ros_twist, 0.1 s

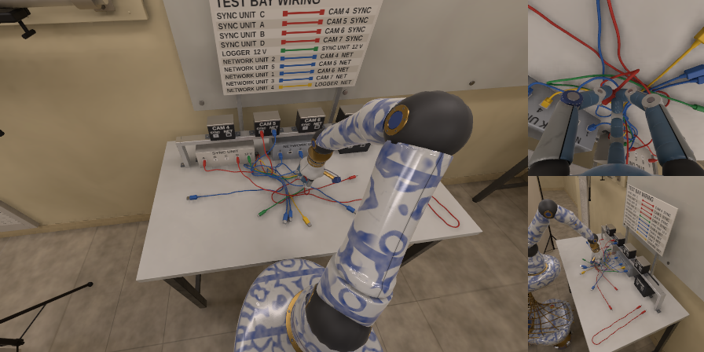R 513 -94 872, 22 1 -98, -27 96 -5, 4, tips 0 -15 146, 5 5 144, -6 6 144. Base. Head -8 50. Camera 16 140 1524, 64 -9 -77, -14 -99 0

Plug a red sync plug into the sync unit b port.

twist: {linear: {x: -0.037, y: 0.178, z: 0.002}, angular: {x: 0.00, y: -0.01, z: 1.21}}
gripper: {position: 0.009}
thumb: {thumb_x: 0.000, thumb_y: 0.000, thumb_z: 0.000}
index: {index_x: 0.000, index_y: 0.000, index_z: 0.000}
middle: {middle_x: 0.000, middle_y: 0.000, middle_z: 0.000}
cmd_vel: {linear: {x: 0.000, y: 0.000}, angular: {z: 0.00}}
head: {pan: 0.00, tilt: 0.00}
